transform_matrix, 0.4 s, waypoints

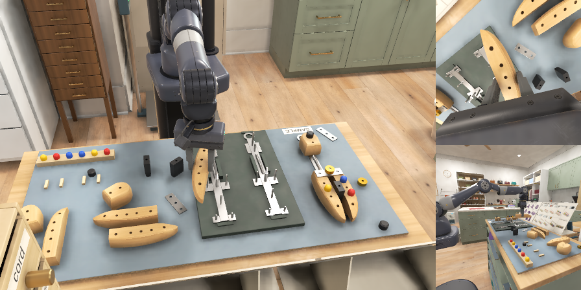R 714 -111 140, -1 1 -100, -42 -91 0, 37. Base. Camera 1360 -292 766, -72 25 -64, 32 95 1
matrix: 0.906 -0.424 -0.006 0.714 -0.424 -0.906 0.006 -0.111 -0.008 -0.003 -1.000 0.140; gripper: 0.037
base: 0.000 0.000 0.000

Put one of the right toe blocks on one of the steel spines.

matrix: 0.986 -0.164 -0.003 0.731 -0.164 -0.986 0.000 -0.095 -0.003 0.000 -1.000 0.103; gripper: 0.031
